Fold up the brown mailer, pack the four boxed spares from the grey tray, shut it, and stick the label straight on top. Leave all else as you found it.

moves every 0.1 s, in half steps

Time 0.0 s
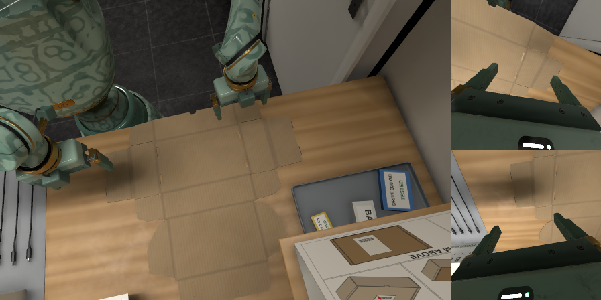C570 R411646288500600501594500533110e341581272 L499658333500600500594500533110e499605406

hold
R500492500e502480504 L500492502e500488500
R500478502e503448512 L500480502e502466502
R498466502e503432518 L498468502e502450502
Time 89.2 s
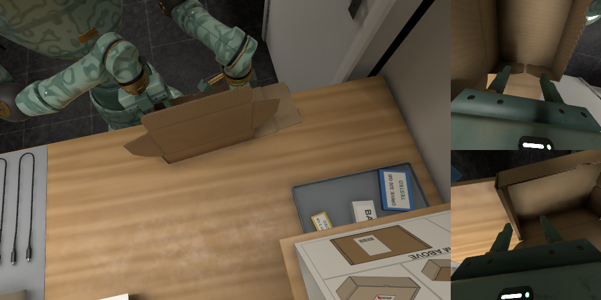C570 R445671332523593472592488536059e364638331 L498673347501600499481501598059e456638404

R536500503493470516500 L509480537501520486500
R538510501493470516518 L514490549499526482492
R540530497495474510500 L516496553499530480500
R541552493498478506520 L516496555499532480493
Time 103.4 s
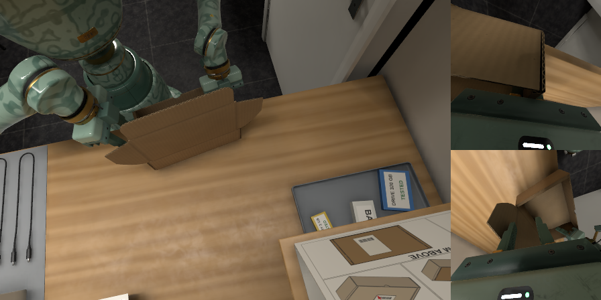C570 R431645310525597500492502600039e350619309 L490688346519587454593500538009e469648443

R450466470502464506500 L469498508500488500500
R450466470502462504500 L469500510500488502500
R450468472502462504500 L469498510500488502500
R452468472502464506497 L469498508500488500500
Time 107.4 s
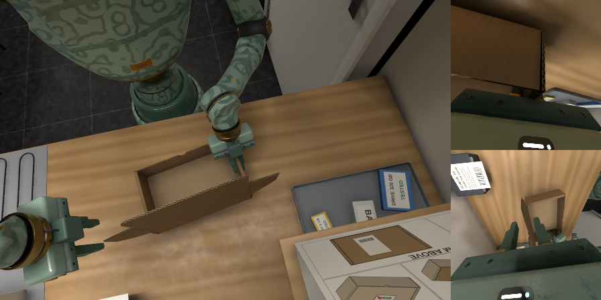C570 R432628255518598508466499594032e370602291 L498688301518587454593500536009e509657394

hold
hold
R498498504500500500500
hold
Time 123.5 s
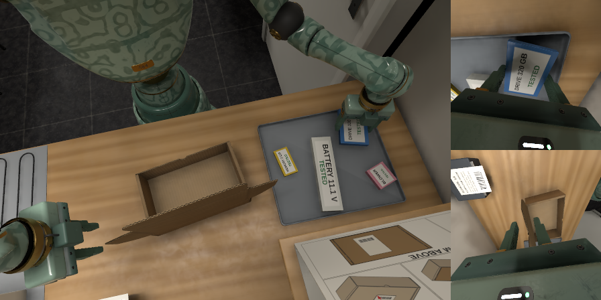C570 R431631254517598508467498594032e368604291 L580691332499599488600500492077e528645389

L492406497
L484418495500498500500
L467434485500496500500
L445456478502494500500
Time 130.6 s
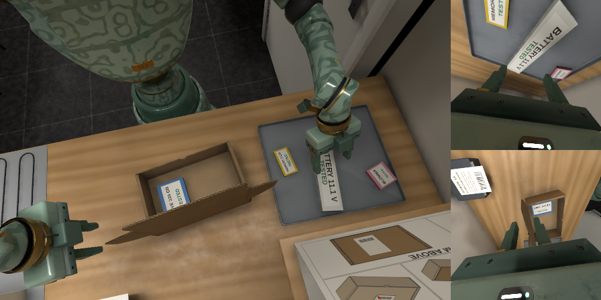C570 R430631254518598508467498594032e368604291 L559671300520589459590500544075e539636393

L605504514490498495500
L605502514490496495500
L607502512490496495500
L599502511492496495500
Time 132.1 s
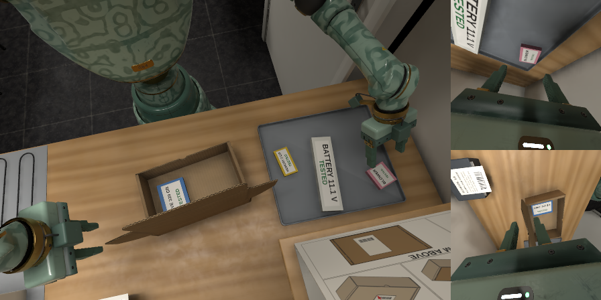C570 R430631254518598508467498594032e368604291 L590672304525584452588500547075e543630395

L500532500500496500493
L502566500500492500491
L504572494
L507560488500496498500
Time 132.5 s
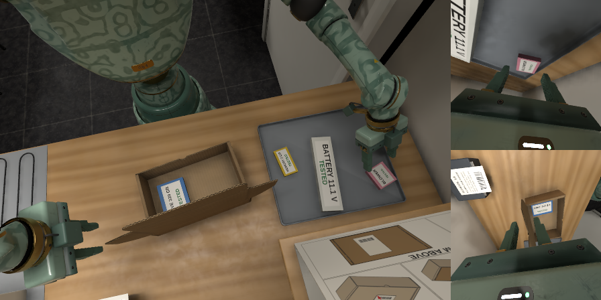C570 R430631254518598508467498594032e368604291 L591683304527584453587500550066e540633392

L509544485
L509534483
L509526485
L507518488
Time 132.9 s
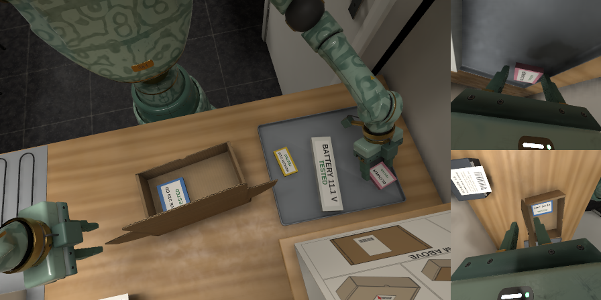C570 R430631254517598508467499594032e368604291 L593692300528584453586500551066e537634385

L504510494
hold
hold
L500502500500500500476
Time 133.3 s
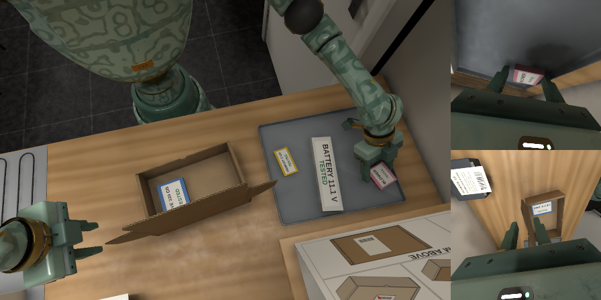C570 R430631254518598508467499594032e368604291 L593693299528584453586500551066e537633383

hold
hold
L500502502
hold
hold
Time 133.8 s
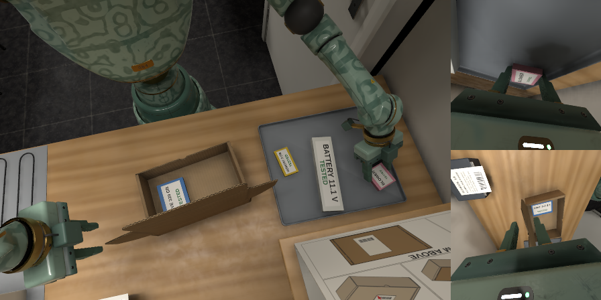C570 R430631254518598508467498594032e368604291 L593693299528584453586500551054e537633383

L495466508
L491432515
L484418529
L473422538
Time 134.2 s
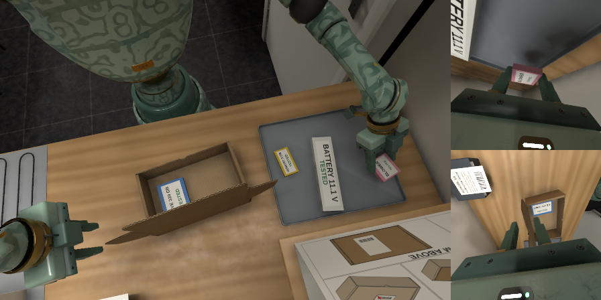C570 R430631254518598508467498594032e368604291 L591679303528584453586499551054e540633391

L461434535
L446448526502502502500
L425466514504504504500
L410482503506504504500
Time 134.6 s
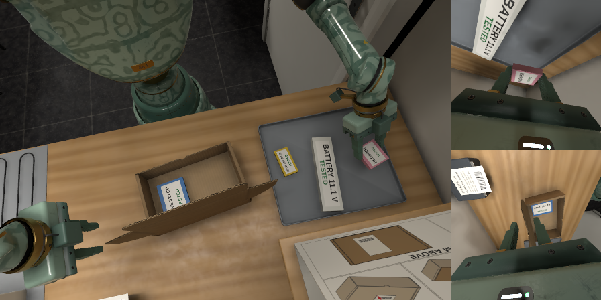C570 R430631254518598508467498594032e368604291 L577670308526585454587500549054e543633402

L400492499508506505500
L394496496508506505500
L392498494506506504500
L394496494506506504500
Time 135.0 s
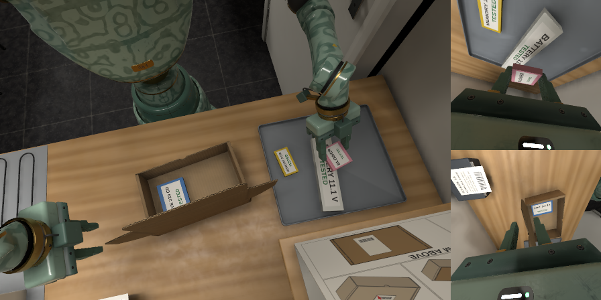C570 R430631254517598508467498594032e368604291 L555669307523588457589499546054e540636401

L392496494506506504500
L392496492506506502500
L392498494508506503500
L394496494508504505500
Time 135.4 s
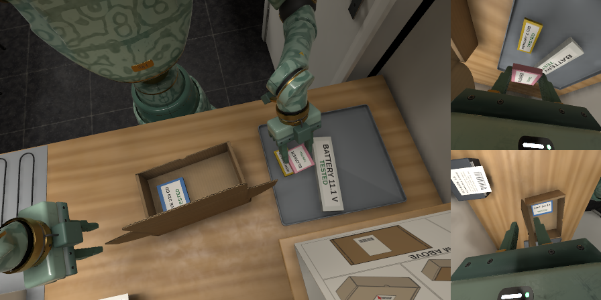C570 R430631254517598508467498594032e368604291 L531669305519590461591499542054e535640395

L392496494506504504500
L394496494506506502500
L396496494506506502500
L396498494506506504500
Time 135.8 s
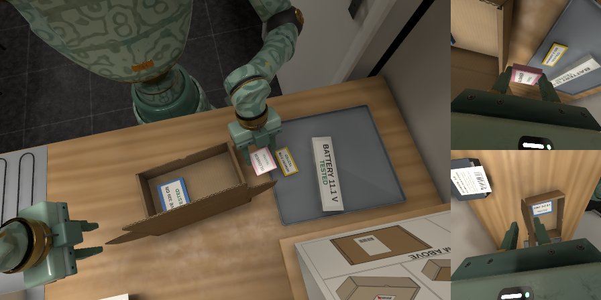C570 R430631254517598508467498594032e368604291 L511669303516592464592499539054e527644386

L394498494506506504500
L394496494506506504500
L394496494508504505500e437514453
L404496495506504502500e437512457
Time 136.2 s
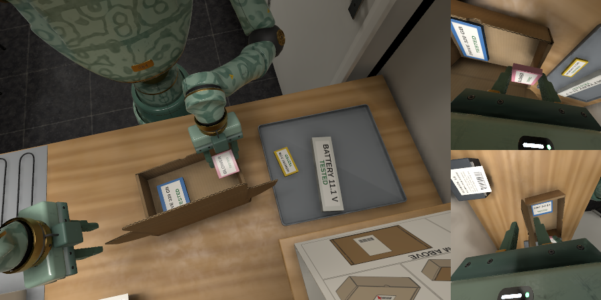C570 R430631254517598508467498594032e368604291 L485668302512594469594500535054e515647375

L440498498
hold
L500498502500502502500
hold
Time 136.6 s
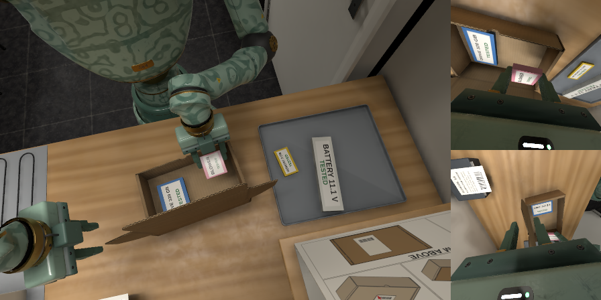C570 R431631254517598508467498594032e368604291 L481668301511594469594500534054e510648372

hold
L500532500500500500504
L502566498
L502578500
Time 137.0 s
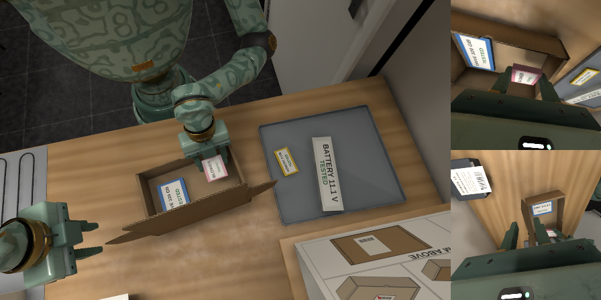C570 R430631254518598508467498594032e368604291 L481675301511595470594500534054e510650375

L500574500
L500566502500500500500
L500554502
L500540502
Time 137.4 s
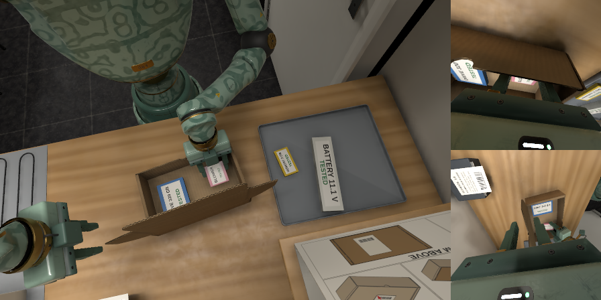C570 R430631254518598508467498594032e368604291 L481691301511595470594500534054e510652379

L500528502
L500516502500500500504
L500510500500500500511
hold
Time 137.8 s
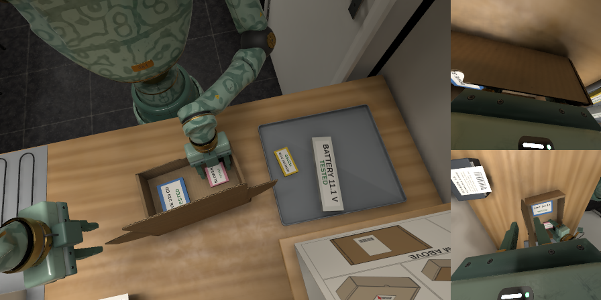C570 R430631254518598508467498594032e368604291 L481694301512594469594500534066e510652380

hold
hold
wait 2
L502498500
hold
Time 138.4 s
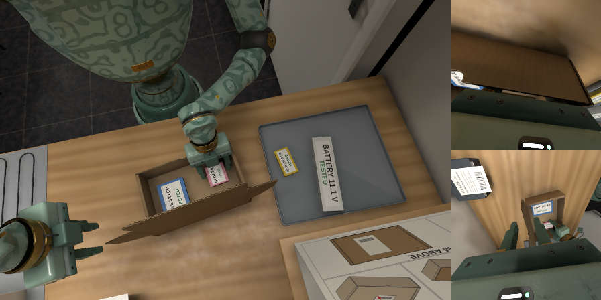C570 R430631254518598508467498594032e368604291 L481694301511594469594500534066e510652380

hold
hold
L500458502
L500418502e501490482
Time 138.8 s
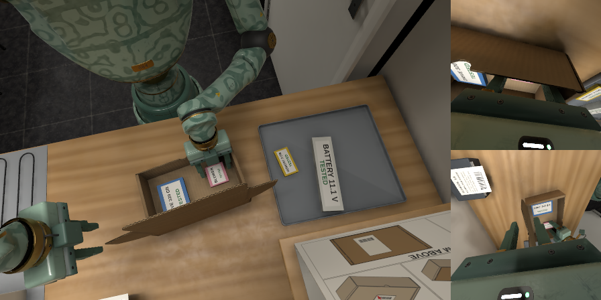C570 R430631254518598508467498594032e368604291 L481690301511594469594500534066e510652380

L500406500e500486472
L506412500502500500500e500486472
L530434502504500500500
L556460506504500500500
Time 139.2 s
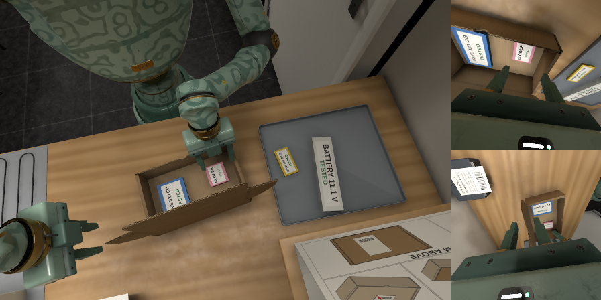C570 R430631254518598508467498594032e368604291 L485672302511595470594500534066e512649375

L580486508506500502500
L594500509508500503497
L597506511508500503500
L597506511506502500500
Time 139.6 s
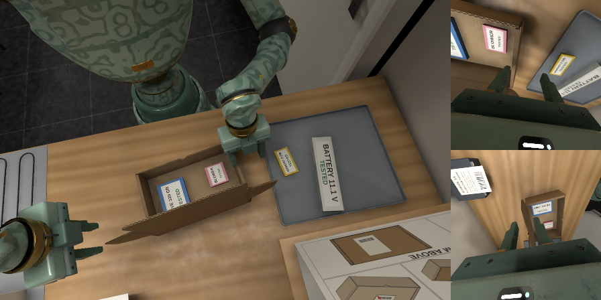C570 R430631254518598508467498594032e368604291 L506671304509596475594500534063e522645380

L597506511506502500500e538484529
L599504511506500502500e532484524
L597504511506500502500e531484520
L591504511506500500500
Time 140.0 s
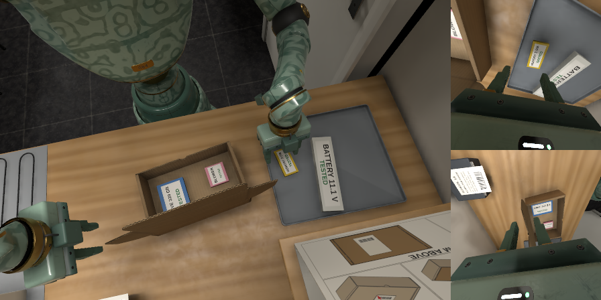C570 R430631254518598508467498595032e368604291 L527673306507598479594501533063e530641386

L556502506
L520500501
hold
hold
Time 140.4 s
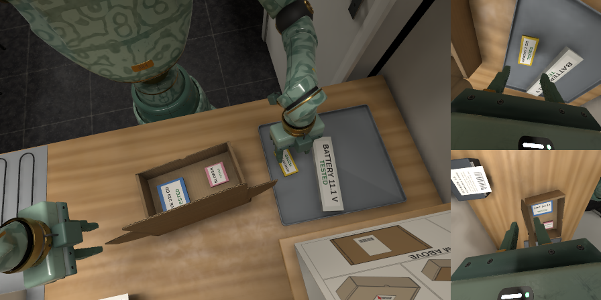C570 R430631254518598508467498594032e368604291 L532673307507598480594500533063e532640387

hold
hold
L498536502500498500500
L496570502500496500500
L498580502500496500500
